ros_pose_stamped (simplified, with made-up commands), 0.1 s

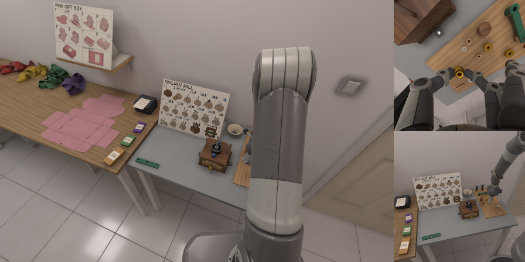R 519 -159 106, 2 -4 -100, 41 -91 4, 18, tips 0 -22 176, 30 108 170, 0 20 178, -30 108 169. Base. Camera 19 152 900, 67 -4 -74, -6 -100 0
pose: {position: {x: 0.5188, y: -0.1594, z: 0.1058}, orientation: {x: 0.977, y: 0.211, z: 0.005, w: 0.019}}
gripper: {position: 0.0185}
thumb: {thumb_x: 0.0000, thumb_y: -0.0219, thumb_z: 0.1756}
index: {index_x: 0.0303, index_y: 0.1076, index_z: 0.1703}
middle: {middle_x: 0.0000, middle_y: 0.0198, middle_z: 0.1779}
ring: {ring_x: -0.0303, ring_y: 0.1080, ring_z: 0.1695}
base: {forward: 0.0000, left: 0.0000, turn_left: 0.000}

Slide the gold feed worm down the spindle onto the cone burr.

pose: {position: {x: 0.5335, y: -0.1322, z: 0.1467}, orientation: {x: 0.981, y: 0.194, z: 0.005, w: 0.020}}
gripper: {position: 0.0035}
thumb: {thumb_x: 0.0000, thumb_y: -0.0116, thumb_z: 0.1721}
index: {index_x: 0.0303, index_y: 0.1036, index_z: 0.1723}
middle: {middle_x: 0.0000, middle_y: 0.0038, middle_z: 0.1720}
ring: {ring_x: -0.0303, ring_y: 0.1000, ring_z: 0.1745}
base: {forward: 0.0001, left: 0.0000, turn_left: 0.000}
